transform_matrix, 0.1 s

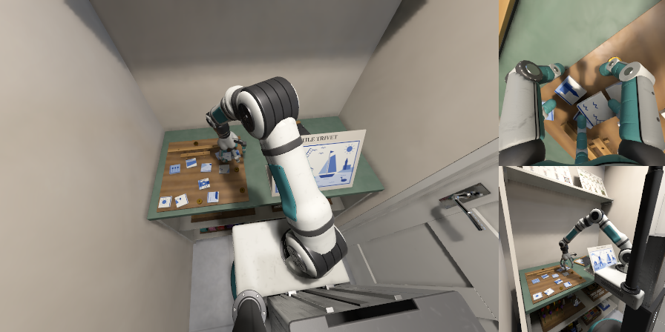R 579 187 70, 0 -20 -98, 0 98 -20, 95, tips 0 -55 147, 53 -17 147, 33 45 147, -33 45 147, -53 -17 147. Base. Head -8 56. Camera 13 179 778, 55 -8 -83, -13 -99 0
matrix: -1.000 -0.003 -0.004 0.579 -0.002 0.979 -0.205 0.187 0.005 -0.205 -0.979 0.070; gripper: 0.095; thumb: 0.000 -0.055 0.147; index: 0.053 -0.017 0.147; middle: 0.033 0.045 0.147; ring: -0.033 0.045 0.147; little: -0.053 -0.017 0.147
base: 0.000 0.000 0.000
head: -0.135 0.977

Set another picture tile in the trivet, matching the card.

matrix: -0.999 -0.053 0.015 0.604 -0.055 0.977 -0.206 0.130 -0.004 -0.206 -0.978 0.071; gripper: 0.080; index: 0.052 -0.017 0.147; middle: 0.025 0.043 0.146; ring: -0.025 0.043 0.146
head: -0.136 0.977
